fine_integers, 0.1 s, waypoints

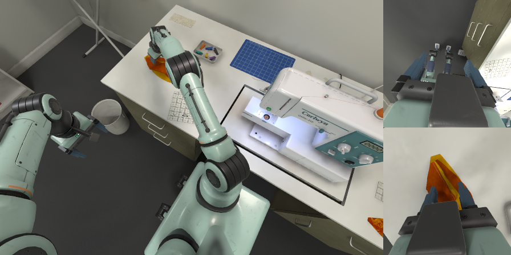R 510 -540 47, 37 -17 -92, -19 -98 10, 52. L 363 -22 215, 0 0 -100, 0 -100 0, 94. Camera -14 -48 781, 20 -32 -93, -85 -53 0
51016,-54005,4713,29351,-2599,5831,5197,36289,-2166,21520,-31415,-1,-1,9400

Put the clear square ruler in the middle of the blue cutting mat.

49878,-53776,7725,29654,-1812,5312,5197,36280,-2163,21527,-31417,-1,-5,9400
